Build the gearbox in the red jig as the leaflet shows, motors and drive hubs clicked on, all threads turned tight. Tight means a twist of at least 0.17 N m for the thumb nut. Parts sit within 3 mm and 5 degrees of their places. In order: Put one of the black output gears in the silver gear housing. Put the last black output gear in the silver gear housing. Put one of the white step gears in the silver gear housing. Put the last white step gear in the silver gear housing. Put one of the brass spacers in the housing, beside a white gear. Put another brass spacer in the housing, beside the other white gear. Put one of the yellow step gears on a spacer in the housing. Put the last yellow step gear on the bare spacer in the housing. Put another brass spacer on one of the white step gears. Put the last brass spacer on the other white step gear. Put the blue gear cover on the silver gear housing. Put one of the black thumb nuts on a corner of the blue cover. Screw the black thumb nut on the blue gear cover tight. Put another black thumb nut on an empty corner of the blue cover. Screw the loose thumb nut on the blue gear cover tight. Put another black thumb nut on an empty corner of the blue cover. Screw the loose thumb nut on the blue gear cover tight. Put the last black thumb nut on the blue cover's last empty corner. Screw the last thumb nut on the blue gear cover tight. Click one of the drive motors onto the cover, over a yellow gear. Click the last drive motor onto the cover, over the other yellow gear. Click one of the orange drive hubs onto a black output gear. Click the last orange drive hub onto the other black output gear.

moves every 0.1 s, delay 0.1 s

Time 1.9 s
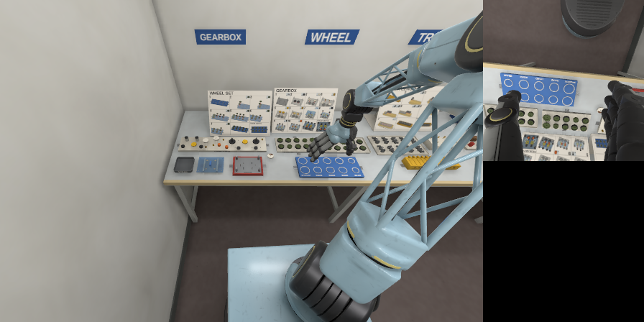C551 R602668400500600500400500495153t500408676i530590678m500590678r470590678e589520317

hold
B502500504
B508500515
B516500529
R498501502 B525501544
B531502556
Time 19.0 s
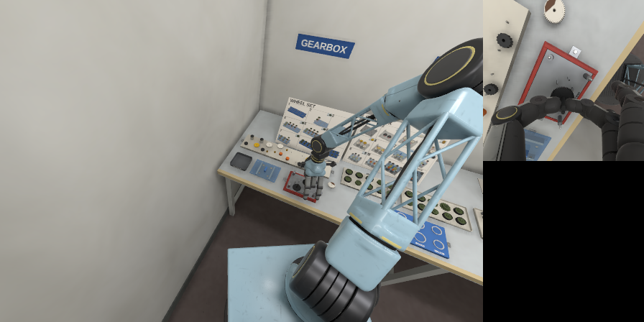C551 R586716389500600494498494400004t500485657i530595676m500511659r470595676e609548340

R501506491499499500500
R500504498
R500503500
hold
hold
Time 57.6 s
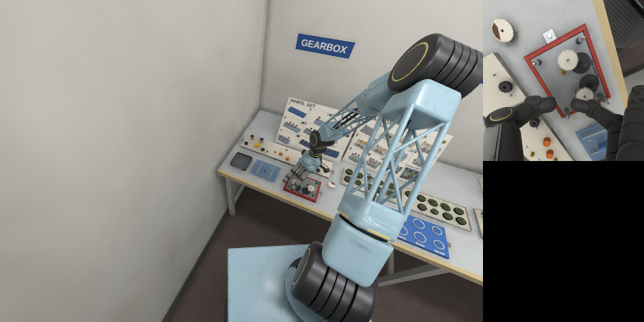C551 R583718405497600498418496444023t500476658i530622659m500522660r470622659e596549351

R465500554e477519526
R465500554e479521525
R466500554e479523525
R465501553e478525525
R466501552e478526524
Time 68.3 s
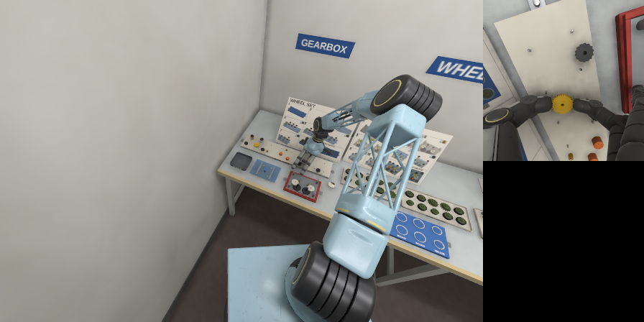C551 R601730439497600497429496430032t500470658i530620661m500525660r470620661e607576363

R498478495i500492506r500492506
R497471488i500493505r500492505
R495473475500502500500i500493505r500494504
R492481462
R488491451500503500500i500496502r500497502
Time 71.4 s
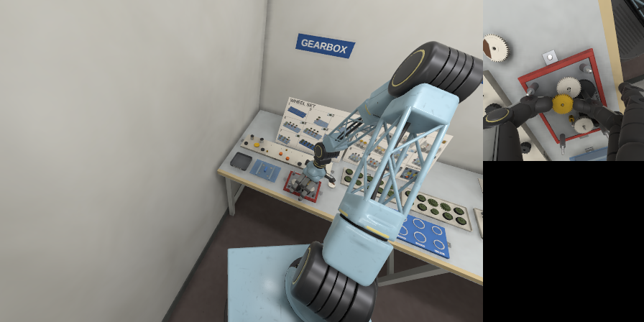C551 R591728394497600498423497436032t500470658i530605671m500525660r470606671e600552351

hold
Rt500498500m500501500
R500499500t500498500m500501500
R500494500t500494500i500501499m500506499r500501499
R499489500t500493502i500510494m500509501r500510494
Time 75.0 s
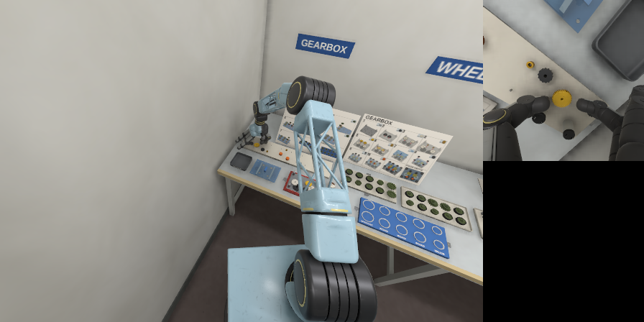C551 R522726470495600500401495484043t500466658i530622659m500531660r470624657e550586383

R500507500t500505500m500495500
R500503500t500506500m500495500
Rt500505500m500495500
Rt500501500m500499500
Rt500499499i500502498m500497498r500498502
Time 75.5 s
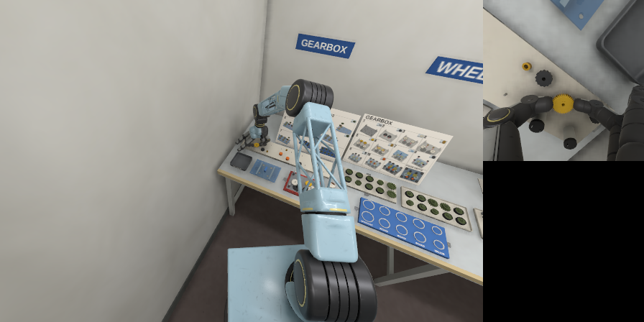C551 R522730470495600500401495484032t500471658i530622660m500526660r470625657e550589384

Rt500500499i500498502m500496498r500493506
R500499500t500502499i500496503m500495498
R500494500i500495504r500492506
R501486499500499500500t500503499i500496503r500492506
R504476495500497500500i500499501r500492506
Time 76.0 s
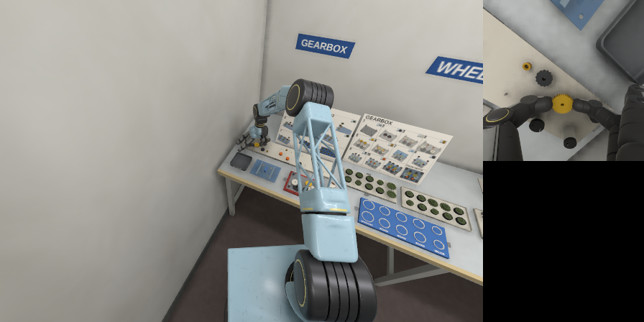C551 R522729470495600500401495484031t500470658i530616665m500524659r470618663e550588384

R510470488500493500500r500492505
R520474476500487500500i500501499r500493504
R529484465499480500500
R536494456499475500500
R540498452499473500500i500498501r500499501
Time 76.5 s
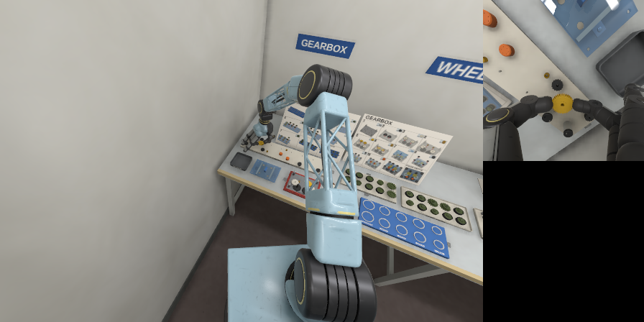C551 R529718461496600499406496466031t500470658i530613667m500524660r470607670e558574378

R541499449499472501500i500497502r500499501
R541499449499472501500
R541500450499472500500i500496502
R541500450499472500500
R540500450499472500500
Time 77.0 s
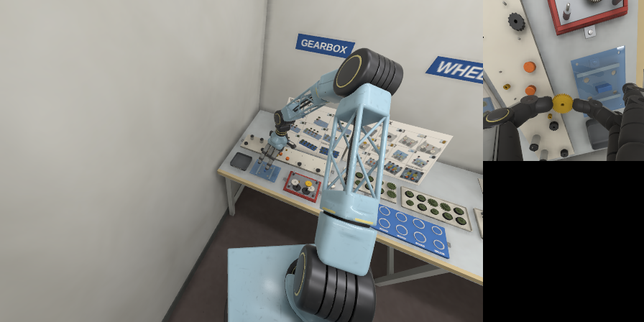C551 R550717436497600498434496425031t500470658i530610668m500524660r470606671e578561367

R541499449499472500500i500497502
R540499450499472500500
R539500451499473500500
R535502457499477501500
R529505464499481500500
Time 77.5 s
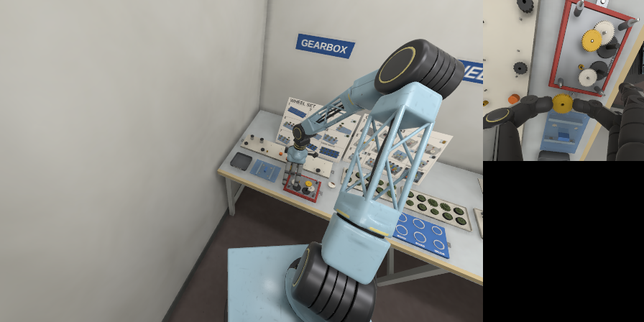C551 R569717413499600496474496404031t500470658i530606671m500524660r470606671e596553354

R519508476499487500500
R510510487499493500500
R504509495500497500500
R501506498
R499503500
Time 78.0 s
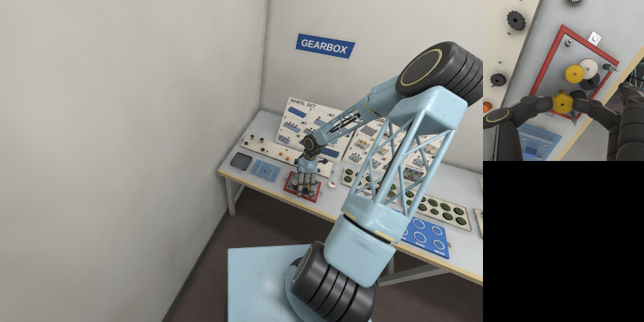C551 R579721399499600495499495400031t500470658i530605671m500524660r470606671e603553349

hold
hold
hold
R501503500
R501508501500500499500
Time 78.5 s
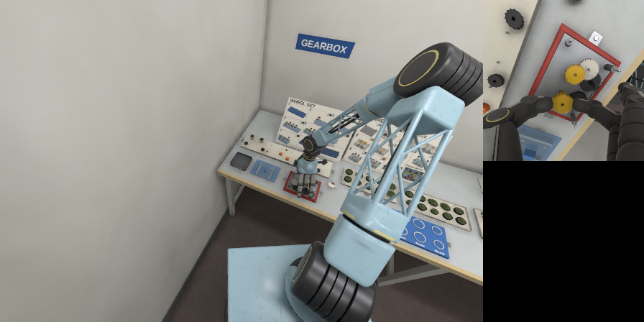C551 R579722399499600495500495400031t500470658i530605671m500524660r470606671e603553350

R501511501
R500511501
R500509500
R500507500
hold
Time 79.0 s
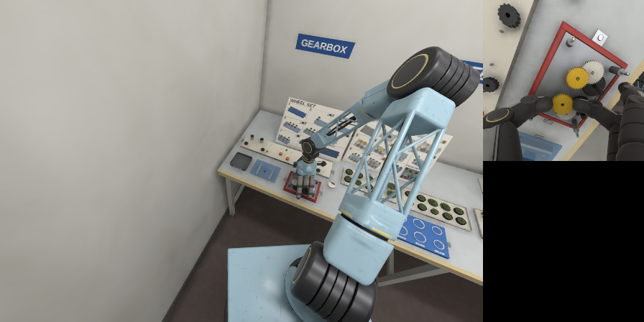C551 R580727399500600495500495400031t500470658i530605671m500524660r470606671e602556353

hold
hold
R500501500t500501500m500498500
Rt500500499m500499500
Rt500499500m500501500
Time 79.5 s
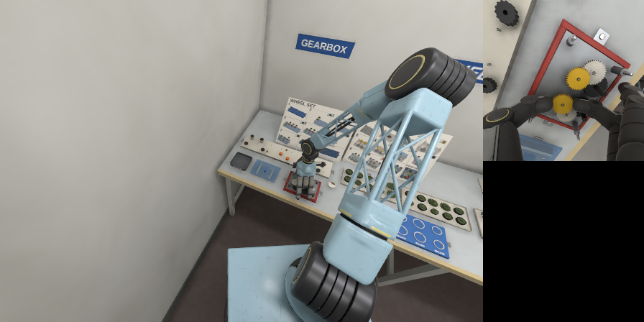C551 R580728399500600495500495400031t500470658i530605671m500525660r470606671e602557353

Rt500499500
Rt500498500m500501499
R500499500m500501499
R500494500t500496500m500503500
R500488500t500498500i500502499m500504500r500502499
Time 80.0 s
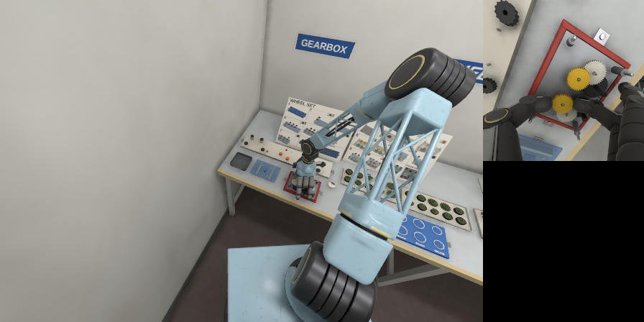C551 R580728399500600495500495400035t500469658i530605671m500526659r470606671e602557353

R501483501500501500500i500511493r500510493
R502482504500503500500i500515490r500514490
R508486514500509500500i500514490r500514490
R515491525500515500500t500501500i500510492r500510493
R522497537500523501500r500506495
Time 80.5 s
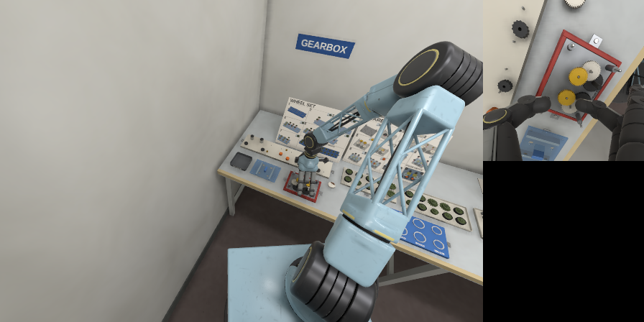C551 R582720403500600496491496401040t500467657i530620661m500530660r470620661e603552350

R528499546500529500500i500503497
R531500551500532500500i500502498r500502498
R530501551501532499500
R526502544501528499500i500504497
R521503535501522499500
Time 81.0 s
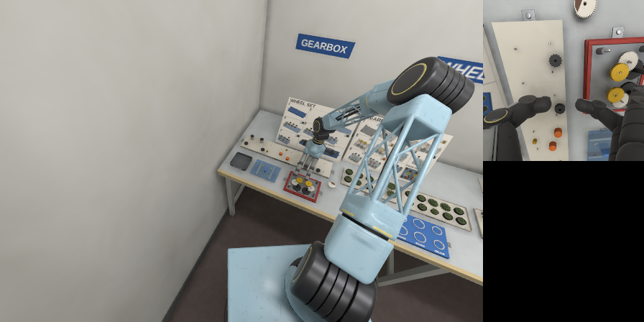C551 R596719427498600496443495418039t500468657i530622660m500530660r470624657e606562354

R513506523501514499500i500502498
R507509512501507499500
R502508504501503500500
R501505501501501500500
hold
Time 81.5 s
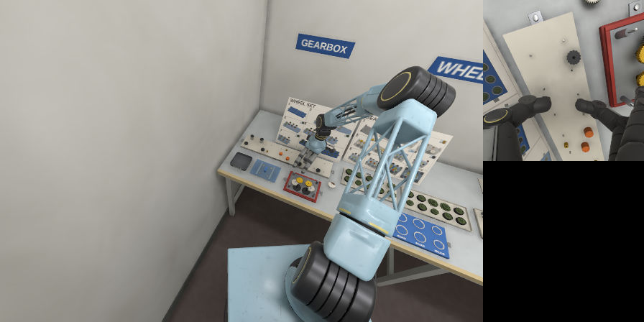C551 R601722435497600497428496430039t500468657i530625657m500530660r470624657e606569359

hold
hold
hold
R500494500
R500487500
R500476500
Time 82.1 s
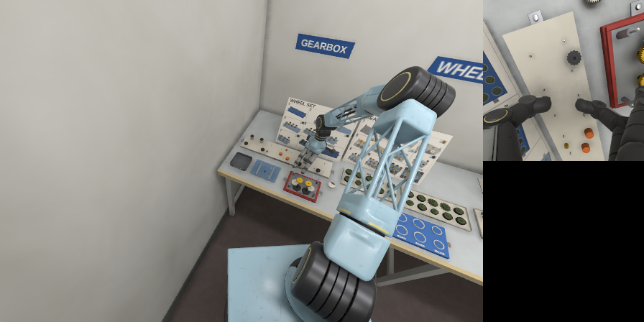C551 R601722435497600497428496430039t500468657i530625657m500530660r470624657e606569359

R500469500
R500471500
R500479499
R500488500
R500493500
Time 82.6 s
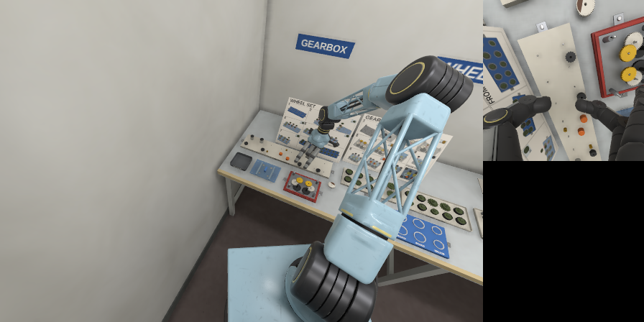C551 R601710435497600498428497430039t500468657i530624657m500530660r470624657e605561354

hold
hold
hold
R497497503500502500500t500504500m500497500
R493495506500505500500t500505500m500495500
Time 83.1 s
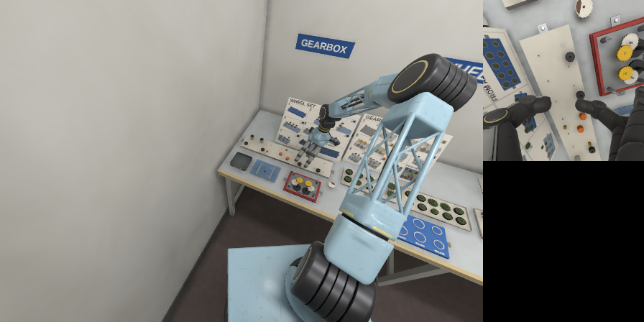C551 R601708435497600497428496430039t500468657i530624657m500530660r470624657e605560354

R484494513500511500500
R475496520500517500500t500504500m500496500
R464498529500524499500m500496500
R458500533500530499500t500502500
R455501536500532500500t500503500
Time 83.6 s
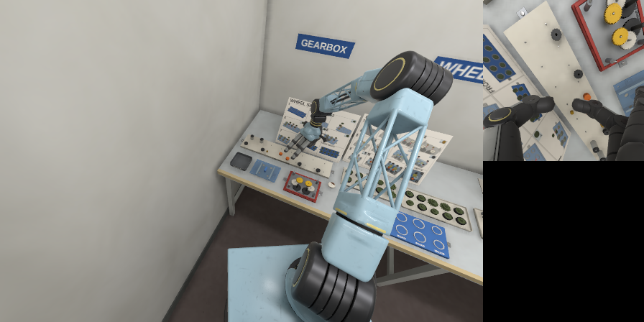C551 R589706445497600498411496454027t500473658i530624657m500524660r470624657e597560359

R457502534500531500500t500500499i500498502m500498499r500498502
R464511529500525500500t500499500i500500499m500499500r500501500
R473521522500519499500t500499500i500500499
R485531512501511500500t500502500i500497502m500497500r500497502
R493534505501505500500t500501501i500501499m500500501r500499500
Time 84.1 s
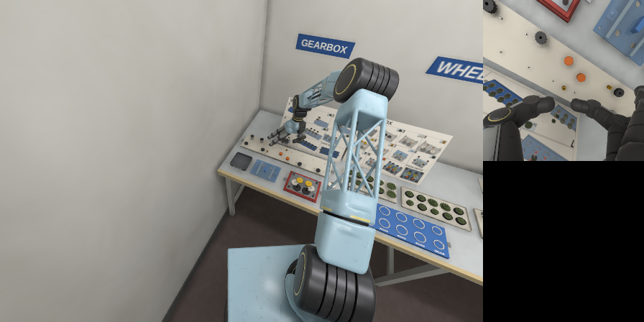C551 R571712460497600499400497499025t500474658i530623657m500522659r470625657e579568371

R499528501t500502500i500501500m500499500
R500519500m500502501r500503497
R500511500m500501500r500503497
R500506499
Rr500506494
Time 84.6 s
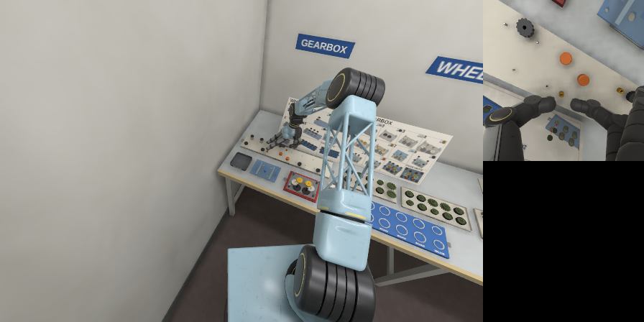C551 R570723461496600500400496501023t500475658i530625657m500522660r470618663e577577376

hold
hold
R501505500t500502500m500499500
R501510500t500505500m500495500
R501514500
R501513501t500504500m500495500
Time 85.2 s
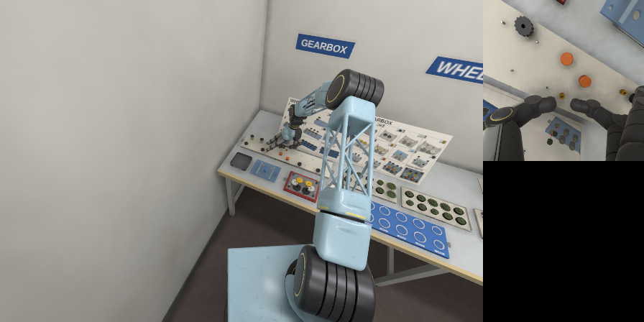C551 R570725461496600500400496501021t500477658i530624657m500521660r470619662e578578376

R500511500t500503500m500495500
R500507500t500503500m500495500
R500503500t500503500m500495500
Rt500504500m500495500
Rt500504500m500499500
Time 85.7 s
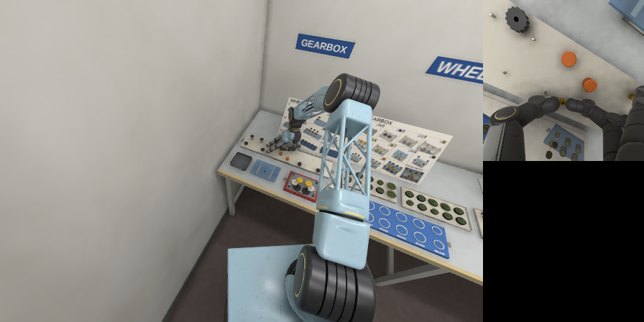C551 R570730461496600500400496501008t500482658i530624657m500513660r470619662e578582378

Rt500500499m500498499r500505495
Rt500500498i500497503m500497498r500502498
Rt500501499i500495504m500495498r500501500
Rt500502499i500494505r500499500
R500499500i500495504m500497499
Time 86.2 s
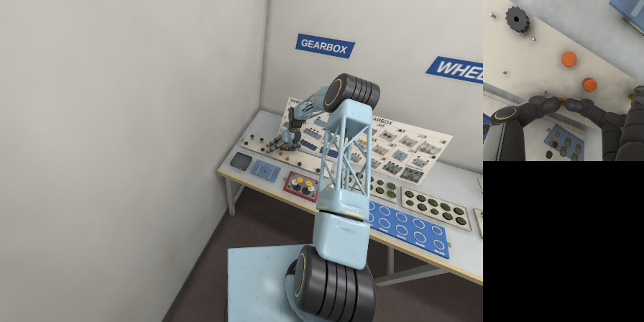C551 R570730461496600500400496501006t500482658i530622659m500512660r470617663e578582378

R500495500i500494505r500497502
R500489499i500494504r500494504
R502479493500501500500i500496503m500498499
R504473485t500502499
R510476471500502500500i500497502
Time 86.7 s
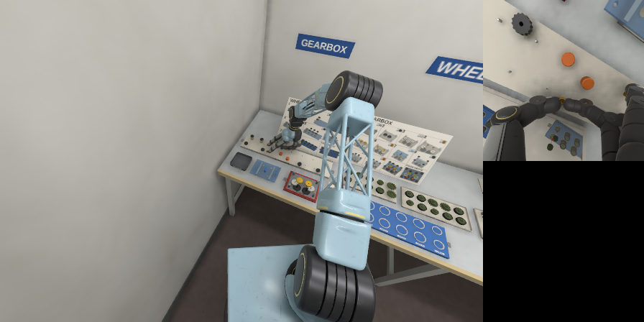C551 R570726460496600500400496501003t500483658i530613666m500510659r470612666e578578376

R514485457500503500500i500497501r500499501
R518494446500504500500i500498501
R517497442500504500500i500499500
R518499441499504500500e508471478
R518499441499504500500
